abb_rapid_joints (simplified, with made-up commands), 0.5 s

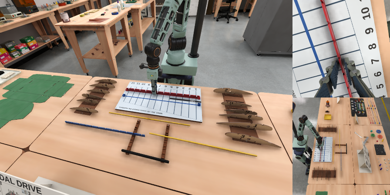R joints -19 15 -41 133 17 37 56, 348 -105 27, -1 1 -100, -100 1 1, 19. Torso joints 411. Base. Camera 1022 50 611, -70 -23 -68, -24 97 -7
MoveAbsJ [-19.2,15.2,-41.2,133.0,17.0,37.1,56.1], v10, fine, tool0;
g_MoveTo 19.0;
Set_torso [411.0];
Set_base [0.0,0.0,0.0];

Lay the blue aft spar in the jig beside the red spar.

MoveAbsJ [-23.5,8.6,-44.5,130.8,8.9,43.8,63.7], v100, fine, tool0;
Set_base [0.0,-0.2,0.0];
